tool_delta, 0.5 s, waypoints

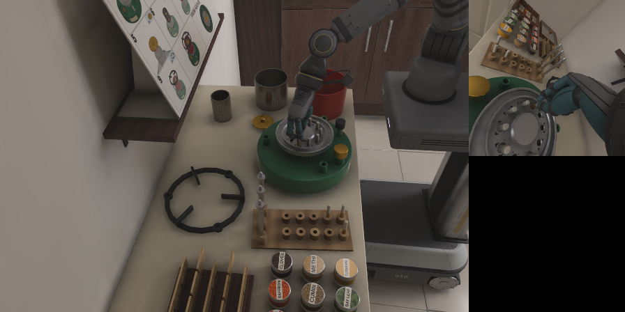R 106 636 684, 0 100 0, -63 0 -78, 0, tips 12 33 104, 20 43 105, 5 48 105. Base. Camera 775, -6 71 70, 100 9 0

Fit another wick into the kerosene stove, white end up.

R501498519500500500500t500502499i499499500m500499500 B500500500
